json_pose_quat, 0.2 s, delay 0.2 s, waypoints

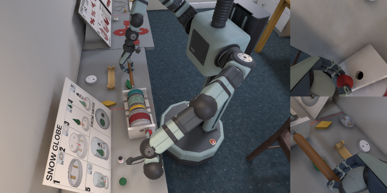R 443 -141 80, -31 25 -92, 93 -10 -34, 14, tips 12 26 105, 17 52 105, 4 52 106, -11 51 102. L 489 269 72, -18 -98 1, 34 -5 94, 22, tips 12 -21 104, 20 -56 105, 5 -56 105, -8 -36 47. Base. Camera 653 647 839, -23 -59 -77, -93 36 0
{"right": {"position": [0.443, -0.141, 0.080], "rotation": [0.200, -0.740, -0.641, 0.037], "gripper": 0.014, "thumb": [0.012, 0.026, 0.105], "index": [0.017, 0.052, 0.105], "middle": [0.004, 0.052, 0.106], "ring": [-0.011, 0.051, 0.102]}, "left": {"position": [0.489, 0.269, 0.072], "rotation": [0.685, 0.702, 0.061, -0.187], "gripper": 0.022, "thumb": [0.012, -0.021, 0.104], "index": [0.020, -0.056, 0.105], "middle": [0.005, -0.056, 0.105], "ring": [-0.008, -0.036, 0.047]}, "base": [0.000, 0.000, 0.000]}

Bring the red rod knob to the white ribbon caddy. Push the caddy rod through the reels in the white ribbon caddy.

{"right": {"position": [0.447, -0.131, 0.065], "rotation": [0.176, -0.738, -0.648, 0.066], "gripper": 0.000, "thumb": [0.011, 0.040, 0.100], "index": [0.017, 0.044, 0.103], "middle": [0.004, 0.049, 0.105], "ring": [-0.010, 0.047, 0.102]}, "left": {"position": [0.490, 0.257, 0.070], "rotation": [0.689, 0.699, 0.062, -0.182], "gripper": 0.007, "thumb": [0.013, -0.035, 0.101], "index": [0.019, -0.049, 0.103], "middle": [0.005, -0.050, 0.102], "ring": [-0.008, -0.035, 0.048]}, "base": [0.000, 0.000, -0.001]}
